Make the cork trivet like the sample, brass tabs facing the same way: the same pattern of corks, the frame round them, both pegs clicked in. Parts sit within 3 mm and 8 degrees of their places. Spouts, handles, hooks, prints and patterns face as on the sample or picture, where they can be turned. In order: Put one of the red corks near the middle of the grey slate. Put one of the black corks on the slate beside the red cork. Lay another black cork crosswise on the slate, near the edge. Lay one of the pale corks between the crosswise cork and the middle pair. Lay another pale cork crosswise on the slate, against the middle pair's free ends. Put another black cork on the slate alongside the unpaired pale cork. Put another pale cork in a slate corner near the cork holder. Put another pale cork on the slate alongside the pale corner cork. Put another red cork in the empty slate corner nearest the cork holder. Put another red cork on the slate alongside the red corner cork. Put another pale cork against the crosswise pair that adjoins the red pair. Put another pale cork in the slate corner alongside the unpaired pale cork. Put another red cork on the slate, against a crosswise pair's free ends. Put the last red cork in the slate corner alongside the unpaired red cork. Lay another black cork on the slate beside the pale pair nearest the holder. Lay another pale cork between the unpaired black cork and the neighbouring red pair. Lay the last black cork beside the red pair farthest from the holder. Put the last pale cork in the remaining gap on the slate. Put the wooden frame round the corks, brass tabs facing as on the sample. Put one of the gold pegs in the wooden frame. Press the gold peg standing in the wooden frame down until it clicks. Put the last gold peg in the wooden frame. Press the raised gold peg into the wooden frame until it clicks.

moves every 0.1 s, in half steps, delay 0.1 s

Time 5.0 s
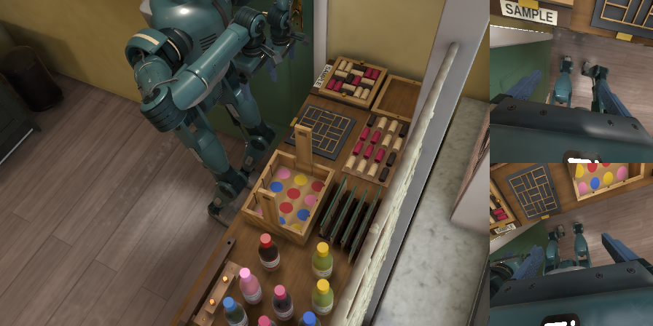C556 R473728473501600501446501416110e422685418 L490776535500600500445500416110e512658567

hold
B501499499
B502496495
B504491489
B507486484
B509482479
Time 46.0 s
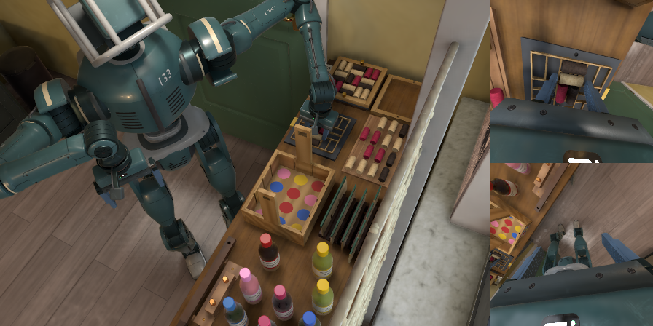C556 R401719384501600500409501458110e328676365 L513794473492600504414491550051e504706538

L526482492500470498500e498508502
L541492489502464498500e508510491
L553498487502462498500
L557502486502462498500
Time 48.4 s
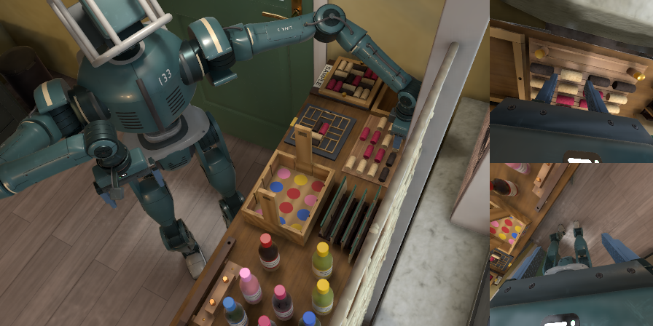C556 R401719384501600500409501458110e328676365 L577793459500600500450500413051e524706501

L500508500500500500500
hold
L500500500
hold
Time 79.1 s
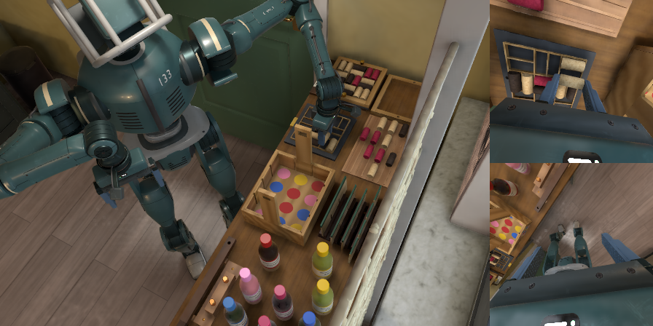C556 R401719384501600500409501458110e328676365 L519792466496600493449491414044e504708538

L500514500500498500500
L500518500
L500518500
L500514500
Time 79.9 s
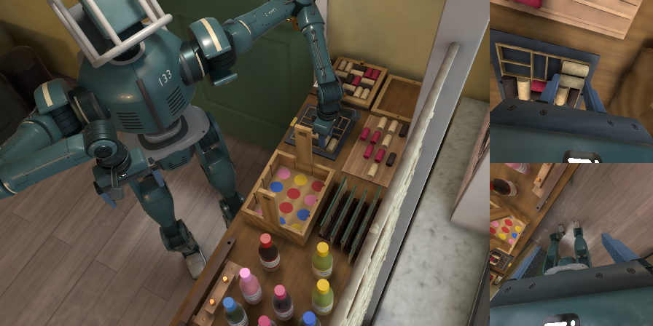C556 R401719384501600500409501458110e328676365 L519797466496600492450491414044e506708536

L500502500500500500510
L500500500500500500507
hold
hold
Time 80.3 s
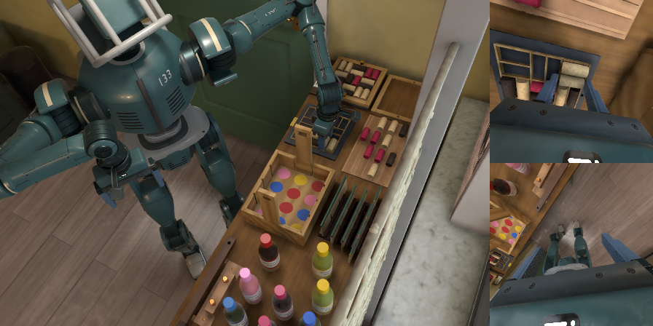C556 R401719384501600500409501458110e328676365 L519798467496600492450491414054e506708535

hold
L500496498
L500488498
L502474500
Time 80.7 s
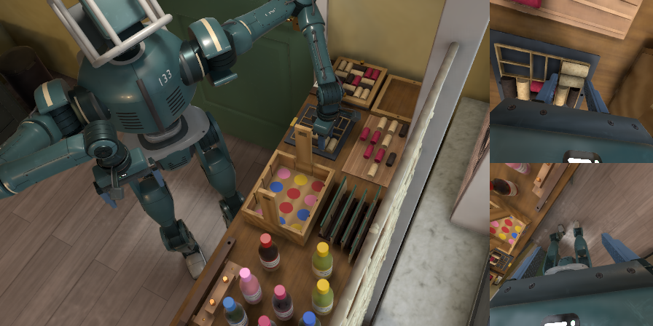C556 R401719384501600500409501458110e328676365 L519796466496600492450491414051e506708536

L508466501
L528472505502500498500
L552484507505500497500e503506496
L578494509505500497500e513506484
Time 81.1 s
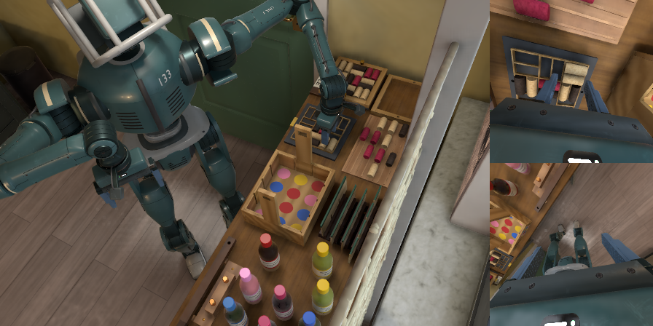C556 R400719384501600500409501458110e328676365 L526790468497600494450493414051e505708537

L597498513505498497500e521500475
L601500515507498497500e523500472
L593500514505500497500
L569504512505500497500
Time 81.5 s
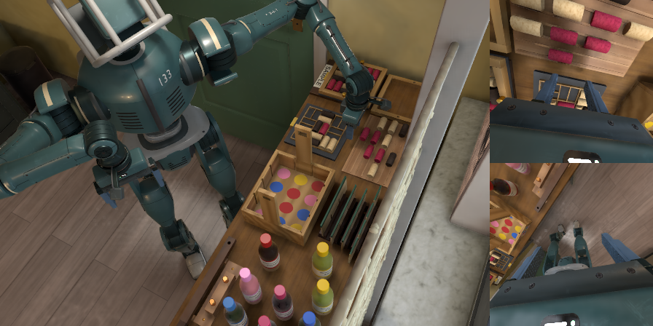C556 R401719384501600500409501458110e328676365 L544790471498600498450497413051e508708533

L545508508
L522514504502500498500
L508518501
L500514500500500498500
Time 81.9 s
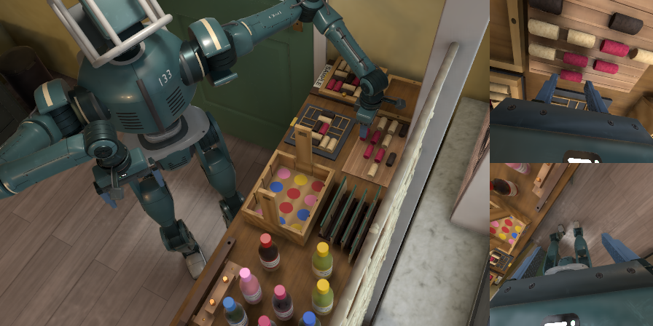C556 R401719384501600500409501458110e328676365 L553793472499600500450500413051e512707528

L500506500
L500502502
hold
hold
hold
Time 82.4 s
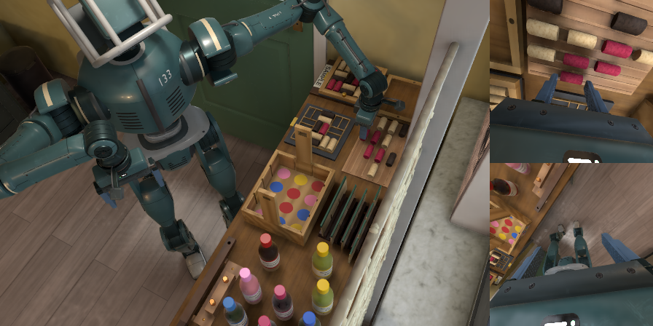C556 R401719384501600500409501458110e328676365 L553794472500600500450500413051e513707527

L498504500
L498510500500498500500
L498514500
L500516500
L500514500
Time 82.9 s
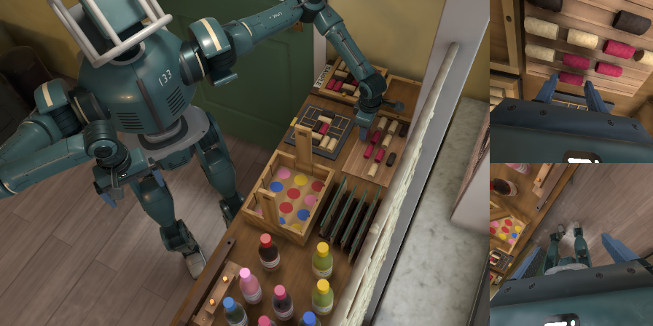C556 R401719384501600500409501458110e328676365 L553796472500600500451500413051e513707526

L500512500
hold
L500502500
L500502500500500500489
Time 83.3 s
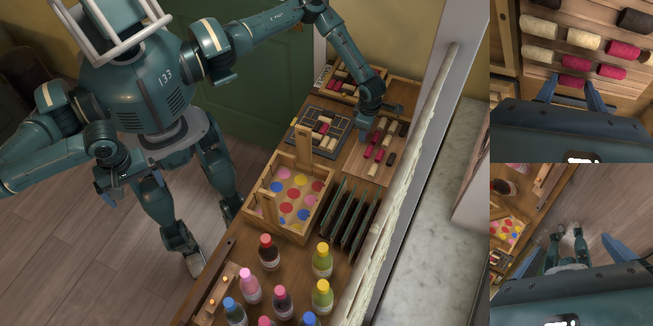C556 R401719384501600500409501458110e328676365 L553799472500600500451500413051e514707525

hold
hold
hold
L500498500
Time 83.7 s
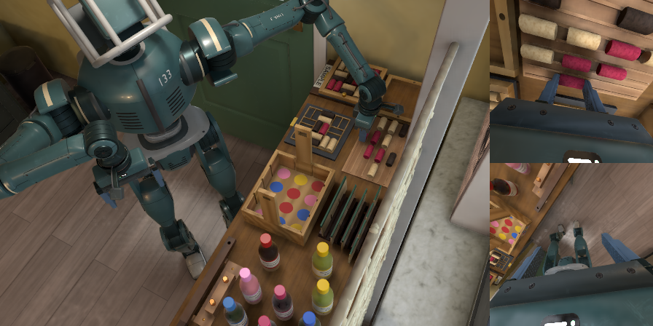C556 R401719384501600500409501458110e328676365 L553799472500600500451500413044e514707525

L500494500500500500493
L500490500500500500504
L500476500
L498464500
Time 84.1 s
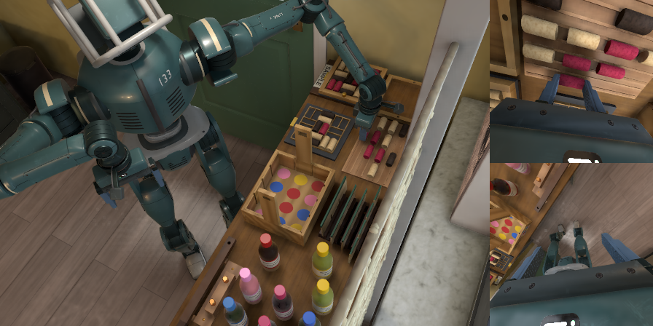C556 R401719384501600500409501458110e328676365 L553796472500600500451500413044e513707527

L493462505
L483466513498500502500
L469478525495500503500e466510545
L455490537493502505500
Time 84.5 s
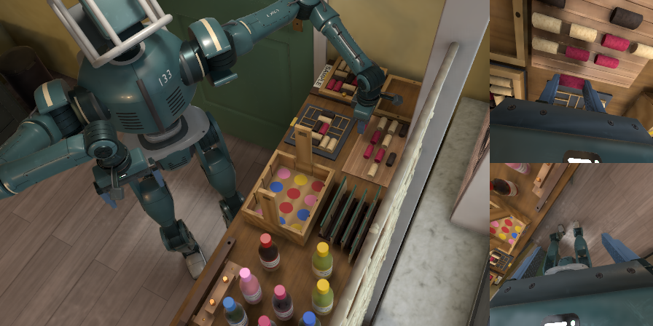C556 R401719384501600500409501458110e328676365 L549789475499600498451498413044e508708534

L448498544493502505500
L450500542495502505500
L462504530495502503500
L477508518495500503500
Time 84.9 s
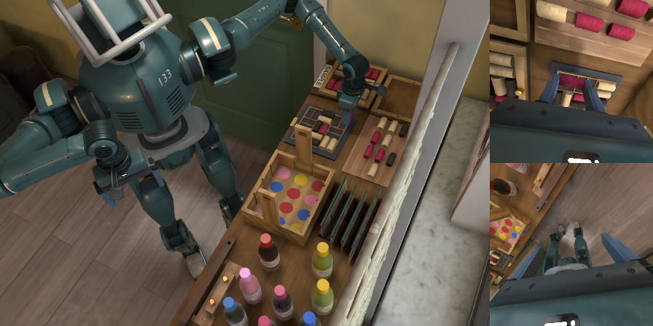C556 R400719384501600500409501458110e328676365 L538789483497600493450493414044e498708544

L490512510
L497514504e500510498
L500512500
L500506500
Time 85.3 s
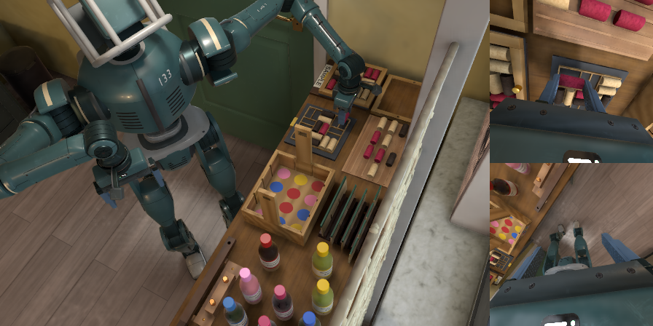C556 R401719384501600500409501458110e328676365 L537791484495600492450491414044e497709544

L500502500
hold
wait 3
L500508500500502500500
L502518502
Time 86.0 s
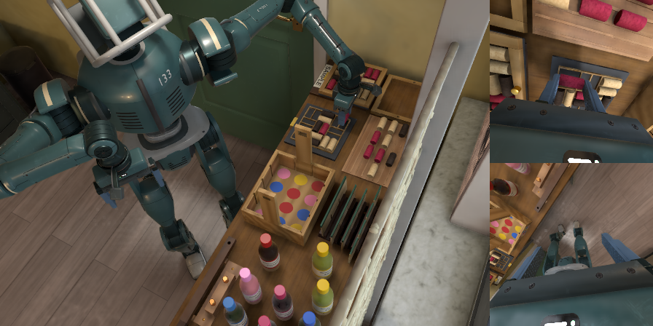C556 R401719384501600500409501458110e328676365 L537792484496600492450491414044e497709544

L502520502
L500518500
L500514500
L502510502
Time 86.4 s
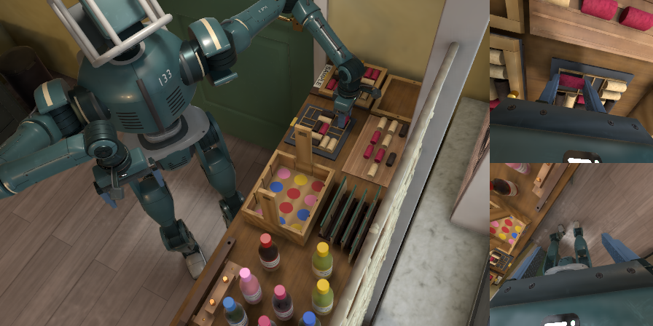C556 R401719384501600500409501458110e328676365 L537796485495600492449491414044e498709543

L502508502
L500506500
L500504498
L500502498500500500510
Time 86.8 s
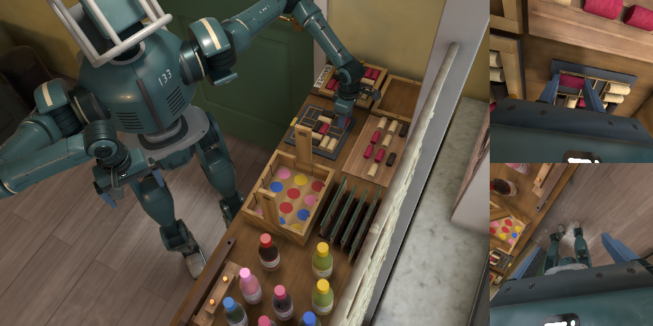C556 R401719384501600500409501458110e328676365 L537798485495600492449491414044e499710543

L500502500500500500507
hold
L500500500
L498498500
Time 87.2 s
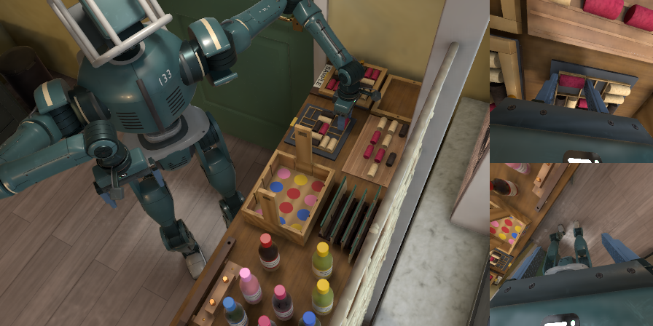C556 R401719384501600500409501458110e328676365 L537798485495600492449491414051e499710542

L498494500
L500488500
L502476498
L505468495502500500500
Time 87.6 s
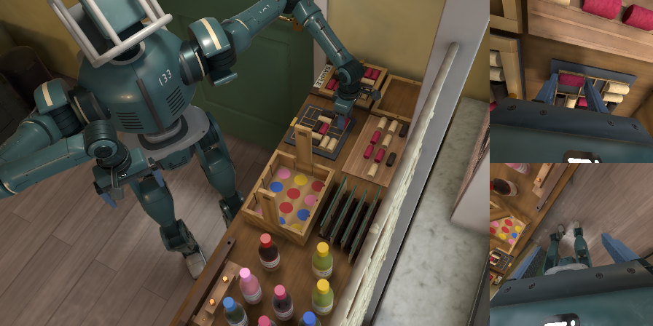C556 R401719384501600500409501458110e328676365 L537796485495600492449491414051e498709543

L519472485502500498500
L535480472505500497500
L556490457505498497500e547504451
L568498445505498497500e558504433
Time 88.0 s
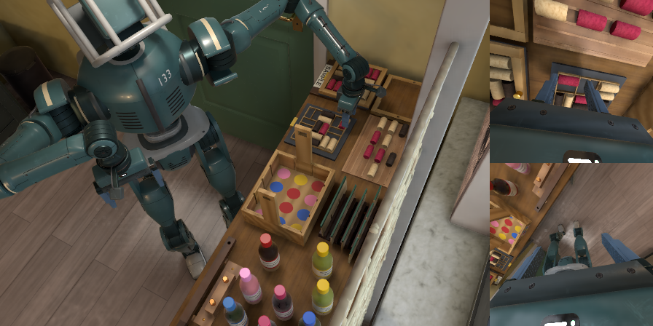C556 R400719384501600500409501458110e328676365 L541791482497600494449494414051e501708541

L571502443505498497500
L566502448505500495500
L547504463505500495500
L528508478
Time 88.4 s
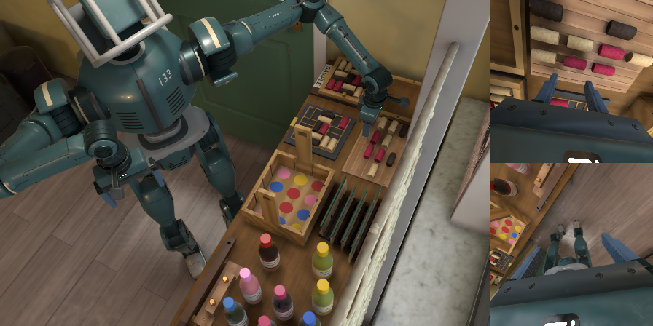C556 R401719384501600500409501458110e328676365 L558791469499600499450499413051e515707523

L514514492
L504518499
L500514502
L500506500
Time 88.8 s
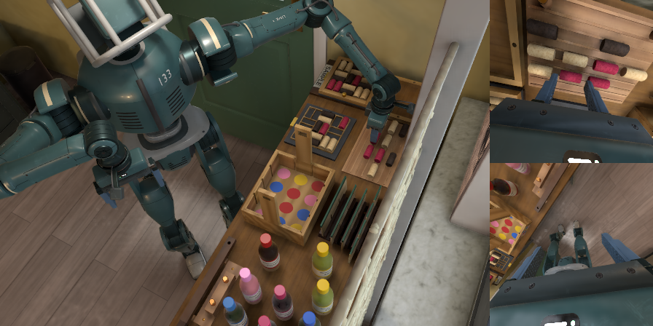C556 R401719384501600500409501458110e328676365 L561793468500600500450500413051e517707520

hold
hold
L500504500
L500508500502498500500
L500514500
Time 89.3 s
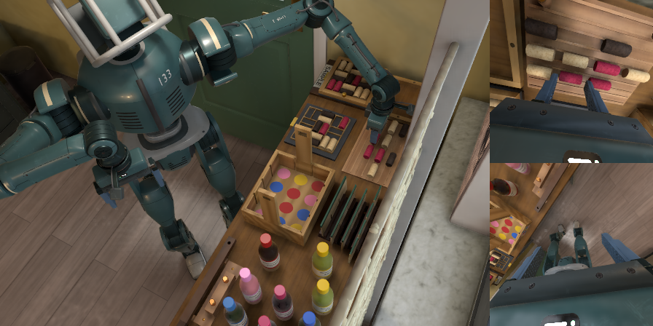C556 R401719384501600500409501458110e328676365 L561795468500600499450500413051e517706519

L500516500
L500514502
L500510500
L500506500
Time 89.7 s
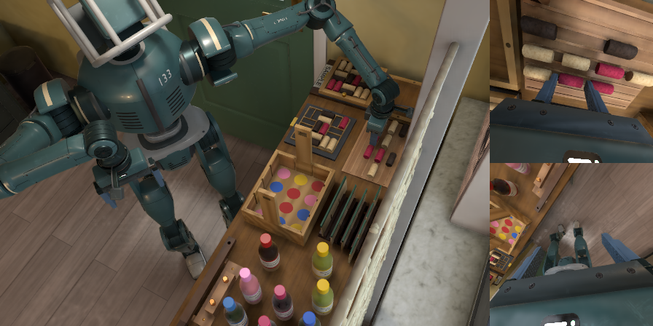C556 R401719384501600500409501458110e328676365 L560798468500600500451500413051e518706517

L500504500
hold
hold
L500500500500500500489
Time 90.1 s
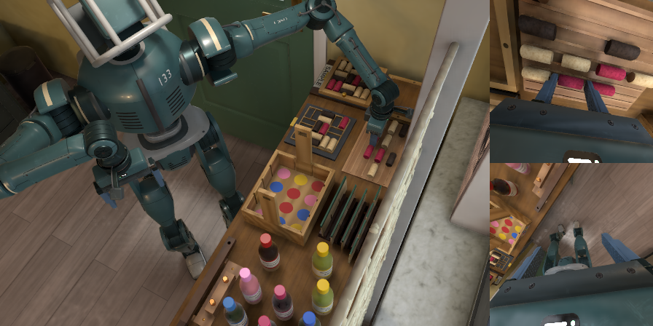C556 R401719384501600500409501458110e328676365 L561799468500600500451500413051e518706517

hold
hold
L500500500500500500493
L500498500
L500494500
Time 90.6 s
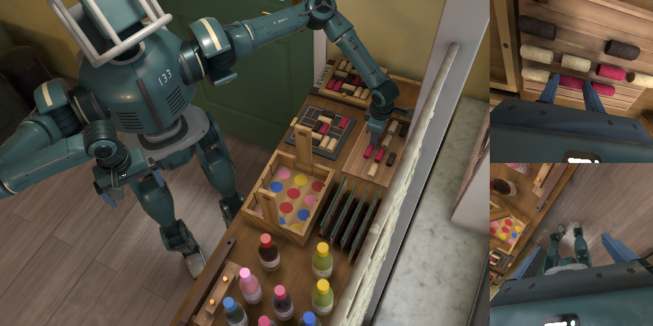C556 R401719384501600500409501458110e328676365 L561799468500600500451500413044e518706517

L500488500
L500476500
L498464500
L491462507498500500500
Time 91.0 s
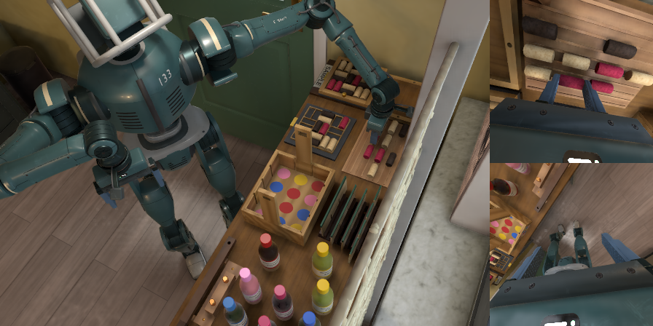C556 R401719384501600500409501458110e328676365 L560795468500600500451500413044e517706520

L481466515498500502500
L460480530497500504500
L442492543495502503500
L426498554495502503500
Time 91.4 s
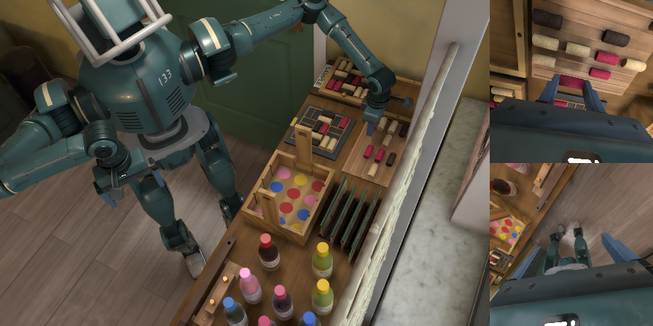C556 R401719384501600500409501458110e328676365 L554789472499600498451498413044e510707531

L421500559495502503500
L426500554495502503500
L435500548495502505500
L454502533e460500534
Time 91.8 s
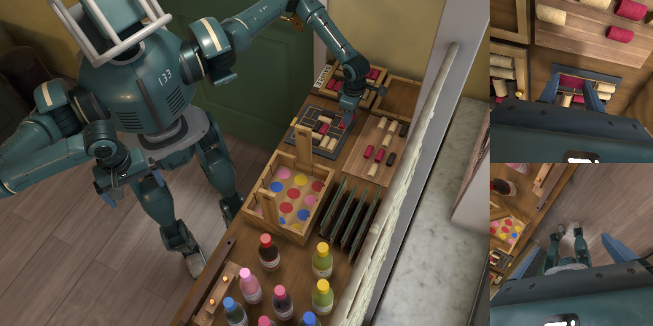C556 R400719384501600500409501458110e328676365 L539789483498600495450494414044e499707542

L472506520e474504520
L488512510500500502500
L497516504
L500514500
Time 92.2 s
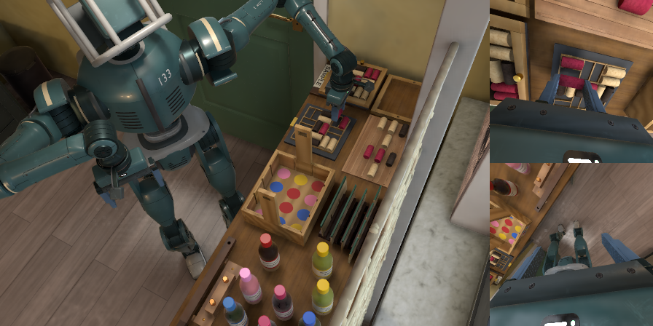C556 R400719384501600500409501458110e328676365 L532790488496600493449492414044e493707547

hold
L500502500
hold
hold
hold
